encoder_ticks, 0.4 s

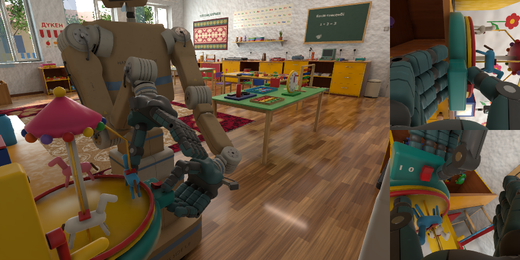R joints 23 0 124 -18 -104 -31, 576 -265 844, 61 -24 -76, 74 52 43, 156, tips 0 -97 180, 43 93 184, 14 93 184, -14 93 184, -43 93 184. L joints 50 -11 22 98 -67 63, 578 -244 734, 6 -100 -1, 0 -1 100, 30, tips 0 34 180, 43 -23 183, 14 -23 183, -14 -23 183, -43 -23 183. Torso joints 392. Camera 1003 -554 1107, -68 65 -34, 69 72 -2
2312,2049,3457,1847,862,1697,156,0,-97,180,43,93,184,14,93,184,-14,93,184,-43,93,184,2613,1922,2298,3157,1291,2762,30,0,34,180,43,-23,183,14,-23,183,-14,-23,183,-43,-23,183,392

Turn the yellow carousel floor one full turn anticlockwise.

2241,2064,3552,1846,838,1708,156,0,-96,181,43,93,184,14,93,184,-14,93,184,-43,93,184,2613,1921,2298,3160,1292,2765,16,0,19,175,43,-15,181,14,-15,181,-14,-15,181,-43,-15,181,392
